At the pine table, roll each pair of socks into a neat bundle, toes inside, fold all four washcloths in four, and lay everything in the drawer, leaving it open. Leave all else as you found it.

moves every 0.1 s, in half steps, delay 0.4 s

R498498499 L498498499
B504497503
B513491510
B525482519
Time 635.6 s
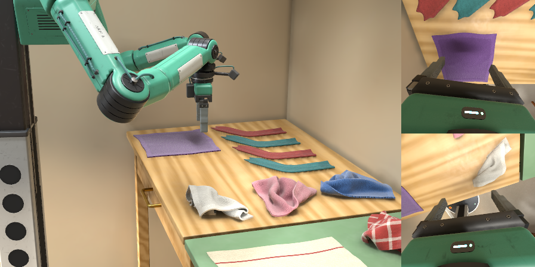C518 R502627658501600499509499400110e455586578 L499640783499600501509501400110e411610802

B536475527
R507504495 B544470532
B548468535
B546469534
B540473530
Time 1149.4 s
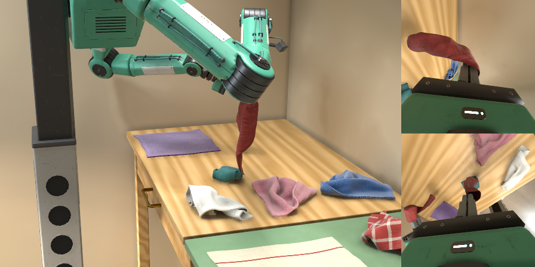C518 R540608684500599510466510407002e528577589 L547624755590542493543410505002e411606795

R512482533498520499500e528484537 L510498537488486496500
R516478542498522499500e536474544 L515500544487482495500
R515480544498522499500e530478545 L517500545488482496500
R514480542498524499500e527478546 L515500544489482494500
R512484541498524499500e528474545 L515498544488482493500
R512488541498522499500e524478544 L514498542487482495500
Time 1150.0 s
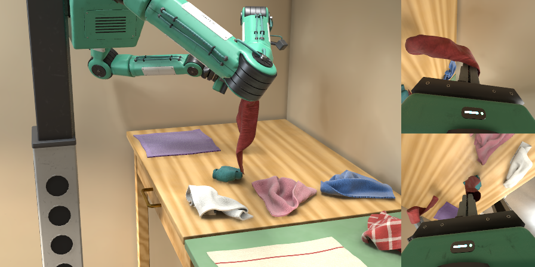C518 R541606689501600510457509410002e533574595 L548624760591540496541409513002e410607792

R511490542498522499500e521480545 L516496542487482495500
R513494543500520500500e520476543 L518498543489482494500
R513498543501516498500e517480541 L518498543489482494500
R511498542501514498500 L517498541488484493500
R511498540501514498500 L517498541489484492500
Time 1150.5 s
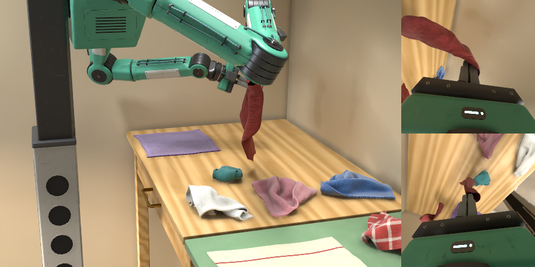C518 R545602701503600507439507421002e539568608 L553624772593537507533410529002e411611785

R511498542501514498500 L516498542490484493500
R511498542501514498500 L516498542491486491500
R511500542501514498500 L518498543491486491500
R511500544503514499500 L519498542491486491500
R511500544503514499500 L520496540491486491500
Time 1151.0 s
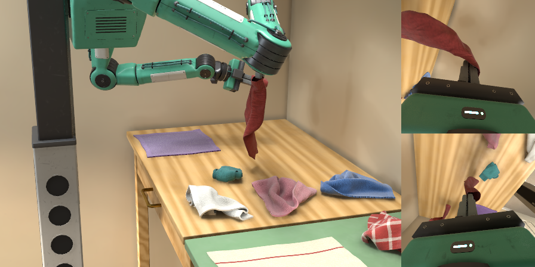C518 R549602713504600507428508431002e542566619 L558624784593532518522412543002e414615777

R509500543501514498500 L518496539491486491500e532508474
R509502543501514498500 L517498541491486491500e532506474
R509502543501514498500 L519498542491486491500e536506471
R511502544501514498500 L520498540491484491500e540506467
R511504544501514498500 L518498539491486491500e543506462
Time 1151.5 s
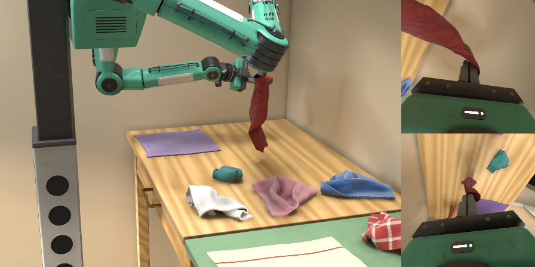C518 R552602724505600507421508440002e541566629 L563624794593527526510415551002e419617771

R508504545502514496500 L513496527494490494500e535504464
R508504545502514496500 L506496514497494496500e525502475
R506506544501514498500 L502496505499496497500
R506508540503512499500
R505504525503508499500
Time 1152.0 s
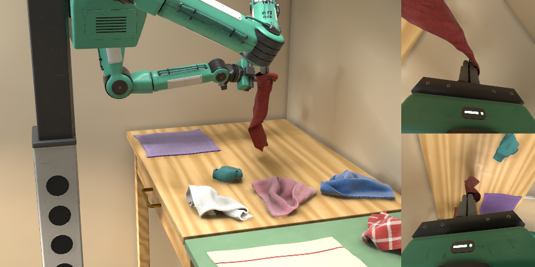C518 R556603738507600506413509452002e539565644 L569624806591521536495419559002e429618762

hold
hold
hold
hold
hold
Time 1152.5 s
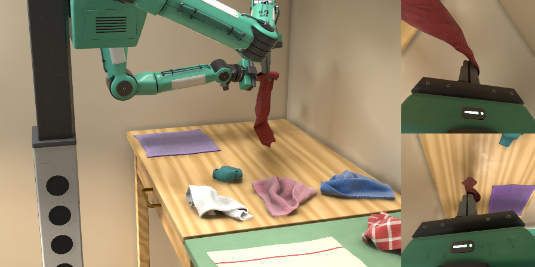C518 R558605748509599506409511461002e537564653 L569624808590521538493420560002e430619759

hold
hold
hold
hold
hold
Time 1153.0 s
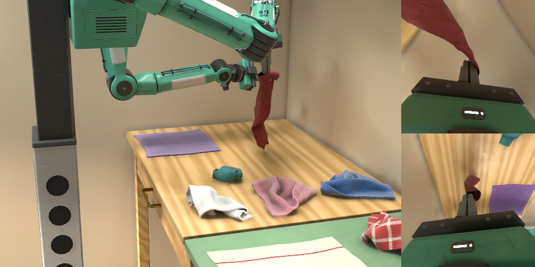C518 R558605748509599507409511461002e537564653 L570624808590521538493420560002e430619759

hold
hold
hold
hold
hold
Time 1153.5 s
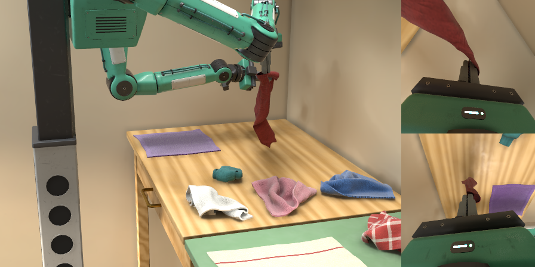C518 R558605748509599507409511461002e537564653 L570624808590521538493420560002e430619759

hold
hold
hold
hold
hold
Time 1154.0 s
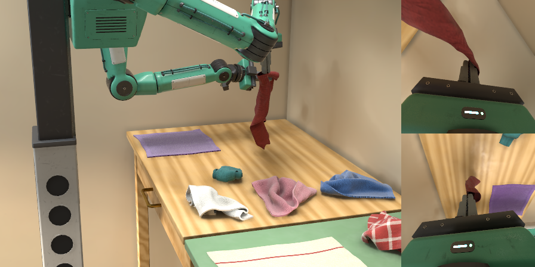C518 R558605748509599507409511461002e537564653 L570624808590521538493420560002e430619759

hold
hold
hold
hold
hold
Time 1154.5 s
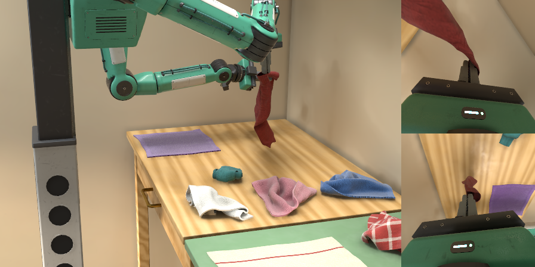C518 R558605748509599507409511461002e537564653 L570624808590521538493420560002e430619759

hold
hold
hold
hold
hold
